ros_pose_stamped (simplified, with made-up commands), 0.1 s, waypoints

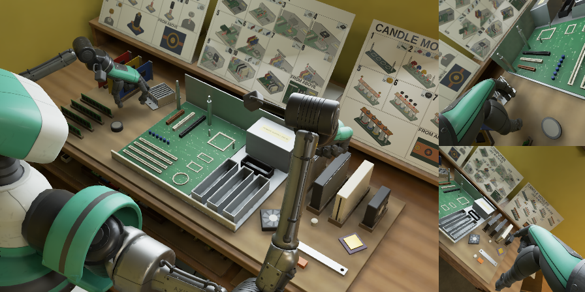R 327 -499 360, 0 0 -100, 100 0 0, 72, tips 15 -12 123, 15 106 124, 6 44 75, -10 40 66, -21 39 60. L 623 147 62, 0 0 -100, -76 65 0, 49, tips 15 -15 125, 24 -79 125, 6 -79 125, -10 -40 66, -21 -39 60. Base. Camera -352 -671 1026, 65 35 -68, 47 -88 0
right_pose: {position: {x: 0.3271, y: -0.4990, z: 0.3602}, orientation: {x: -0.707, y: -0.707, z: 0.000, w: 0.000}}
right_gripper: {position: 0.0720}
right_thumb: {thumb_x: 0.0151, thumb_y: -0.0123, thumb_z: 0.1230}
right_index: {index_x: 0.0155, index_y: 0.1055, index_z: 0.1238}
right_middle: {middle_x: 0.0059, middle_y: 0.0438, middle_z: 0.0747}
right_ring: {ring_x: -0.0101, ring_y: 0.0401, ring_z: 0.0664}
right_little: {little_x: -0.0214, little_y: 0.0393, little_z: 0.0598}
left_pose: {position: {x: 0.6232, y: 0.1474, z: 0.0623}, orientation: {x: 0.421, y: -0.907, z: -0.002, w: 0.000}}
left_gripper: {position: 0.0492}
left_thumb: {thumb_x: 0.0146, thumb_y: -0.0149, thumb_z: 0.1247}
left_index: {index_x: 0.0236, index_y: -0.0792, index_z: 0.1252}
left_middle: {middle_x: 0.0058, middle_y: -0.0789, middle_z: 0.1253}
left_ring: {ring_x: -0.0098, ring_y: -0.0402, ring_z: 0.0662}
left_little: {little_x: -0.0212, little_y: -0.0391, little_z: 0.0598}
base: {forward: 0.0000, left: 0.0000, turn_left: 0.000}

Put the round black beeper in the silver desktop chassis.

right_pose: {position: {x: 0.3267, y: -0.4989, z: 0.3604}, orientation: {x: -0.707, y: -0.707, z: 0.000, w: 0.000}}
right_gripper: {position: 0.0718}
right_thumb: {thumb_x: 0.0149, thumb_y: -0.0120, thumb_z: 0.1231}
right_index: {index_x: 0.0154, index_y: 0.1056, index_z: 0.1240}
right_middle: {middle_x: 0.0059, middle_y: 0.0436, middle_z: 0.0750}
right_ring: {ring_x: -0.0102, ring_y: 0.0393, ring_z: 0.0668}
right_little: {little_x: -0.0212, little_y: 0.0393, little_z: 0.0598}
left_pose: {position: {x: 0.5986, y: 0.1482, z: 0.0661}, orientation: {x: 0.425, y: -0.905, z: 0.000, w: 0.001}}
left_gripper: {position: 0.0495}
left_thumb: {thumb_x: 0.0146, thumb_y: -0.0145, thumb_z: 0.1247}
left_index: {index_x: 0.0233, index_y: -0.0794, index_z: 0.1251}
left_middle: {middle_x: 0.0058, middle_y: -0.0791, middle_z: 0.1253}
left_ring: {ring_x: -0.0099, ring_y: -0.0402, ring_z: 0.0663}
left_little: {little_x: -0.0210, little_y: -0.0391, little_z: 0.0598}
base: {forward: -0.0001, left: -0.0001, turn_left: 0.000}
